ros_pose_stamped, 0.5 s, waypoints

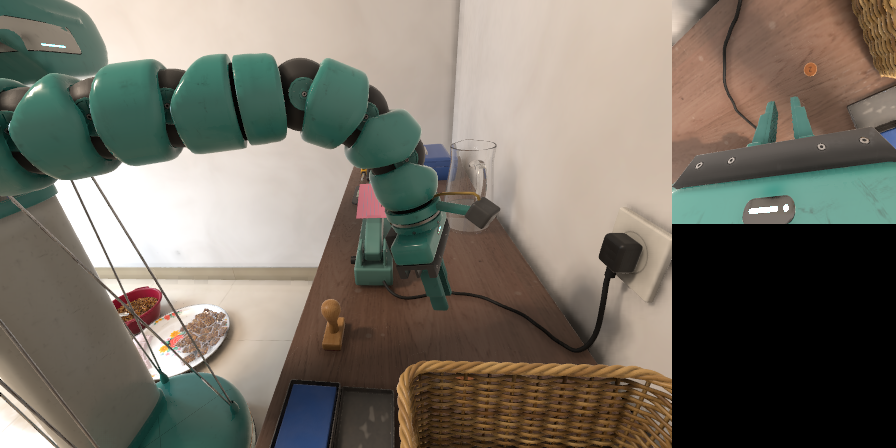R 826 -126 98, 28 -1 -96, -28 -96 -7, 20. Camera 762 -500 402, -18 88 -44, 98 15 -10
pose: {position: {x: 0.8259, y: -0.1261, z: 0.0984}, orientation: {x: -0.979, y: 0.148, z: -0.140, w: 0.017}}
gripper: {position: 0.0199}

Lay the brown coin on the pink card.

pose: {position: {x: 0.8302, y: -0.1537, z: 0.0766}, orientation: {x: -0.977, y: 0.157, z: -0.141, w: -0.015}}
gripper: {position: 0.0399}
